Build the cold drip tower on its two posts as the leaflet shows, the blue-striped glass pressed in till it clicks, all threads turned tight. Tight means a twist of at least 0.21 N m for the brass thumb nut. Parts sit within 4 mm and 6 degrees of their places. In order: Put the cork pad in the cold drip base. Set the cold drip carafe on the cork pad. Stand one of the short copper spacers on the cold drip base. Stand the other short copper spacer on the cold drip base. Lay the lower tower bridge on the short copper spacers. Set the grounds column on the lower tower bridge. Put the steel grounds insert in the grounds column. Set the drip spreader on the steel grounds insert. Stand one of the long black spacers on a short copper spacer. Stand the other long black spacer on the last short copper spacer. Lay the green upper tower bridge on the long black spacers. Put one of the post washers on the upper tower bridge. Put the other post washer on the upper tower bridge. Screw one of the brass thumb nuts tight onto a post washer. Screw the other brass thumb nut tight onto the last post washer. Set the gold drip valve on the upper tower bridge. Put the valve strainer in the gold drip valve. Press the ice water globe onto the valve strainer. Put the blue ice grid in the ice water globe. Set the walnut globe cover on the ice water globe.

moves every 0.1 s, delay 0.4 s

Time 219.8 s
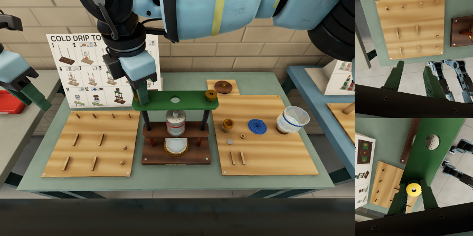C555 R479572318499600502548502412027e554516301 L420571311499600500594501467040e364523257 E500555

R498500500499527501500
R498500501500527501500e499492497
R499500501500528501500
R499500501499528501500
R499500501499527501500
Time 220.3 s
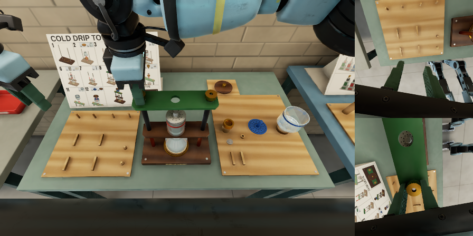C555 R479572318499600502498502400027e554514300 L420571311499600500594501467040e364523257 E500555

R499500501500527501500
R499500501500528500500
R499500501499528500500
R499500501499527501500
R499500501500527501500
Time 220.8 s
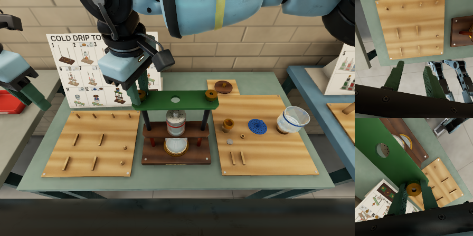C555 R479572318499600502448501415027e554510299 L420571311499600501594501467040e364523257 E500555

R499500501500527501500
R499500501500527501500e497491496
R499500501500528501500
R499500501499528501500
R499500501499527501500
